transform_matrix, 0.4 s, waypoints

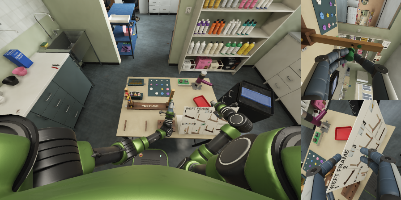R 418 -440 321, 42 -27 -86, -83 -49 -25, 45, tips 0 -32 145, 12 31 147, -12 30 147. L 523 -164 216, 97 -23 -12, 12 1 99, 10, tips 0 13 143, 12 -14 145, -12 -14 145. Base. Camera 100 0 955, 51 2 -86, 4 -100 0
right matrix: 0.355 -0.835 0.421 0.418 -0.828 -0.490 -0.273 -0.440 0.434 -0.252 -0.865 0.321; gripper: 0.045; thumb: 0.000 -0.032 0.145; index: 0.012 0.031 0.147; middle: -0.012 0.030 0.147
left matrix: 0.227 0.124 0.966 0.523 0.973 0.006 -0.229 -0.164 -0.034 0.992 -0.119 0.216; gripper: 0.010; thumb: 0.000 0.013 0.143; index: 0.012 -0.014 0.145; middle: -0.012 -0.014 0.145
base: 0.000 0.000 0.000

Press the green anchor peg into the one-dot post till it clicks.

right matrix: 0.358 -0.831 0.425 0.419 -0.825 -0.495 -0.273 -0.439 0.437 -0.253 -0.863 0.321; gripper: 0.046; thumb: 0.000 -0.032 0.146; index: 0.012 0.031 0.146
left matrix: 0.230 0.117 0.966 0.526 0.973 0.005 -0.232 -0.164 -0.032 0.993 -0.113 0.217; gripper: 0.000; thumb: 0.000 -0.013 0.129; index: 0.012 0.010 0.134; middle: -0.012 0.011 0.133
